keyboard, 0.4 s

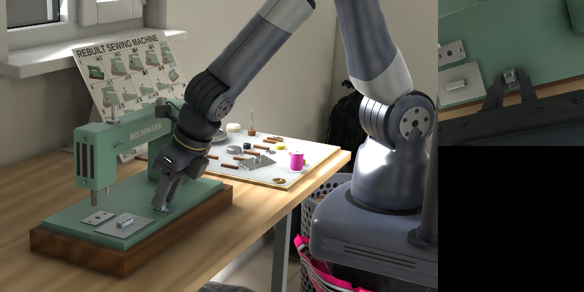R -83 478 1214, -36 92 19, 46 0 89, 25. Base. Camera 558, 1 29 96, 100 -4 0

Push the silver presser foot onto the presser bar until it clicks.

> d5 f1 s1 i6 j12
